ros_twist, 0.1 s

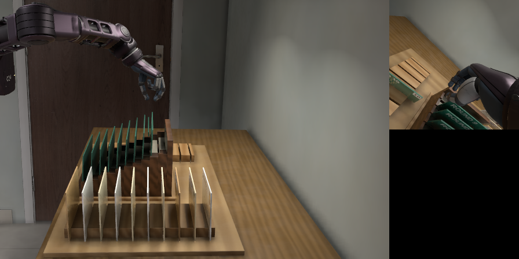R 574 -162 239, 3 -1 -100, 100 1 3, 12, tips 13 27 104, 20 52 105, 5 51 106, -8 34 53, -18 33 47. Base. Camera 567 -1555 521, 10 96 -26, 100 -9 4

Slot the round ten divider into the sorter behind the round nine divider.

twist: {linear: {x: -0.008, y: 0.220, z: -0.090}, angular: {x: 0.09, y: 0.06, z: -0.03}}
gripper: {position: 0.012}
thumb: {thumb_x: 0.000, thumb_y: 0.000, thumb_z: 0.000}
index: {index_x: 0.000, index_y: 0.000, index_z: 0.000}
middle: {middle_x: 0.000, middle_y: 0.000, middle_z: 0.000}
ring: {ring_x: 0.000, ring_y: 0.000, ring_z: 0.000}
little: {little_x: 0.000, little_y: 0.000, little_z: 0.000}
cmd_vel: {linear: {x: 0.000, y: 0.000}, angular: {z: 0.00}}
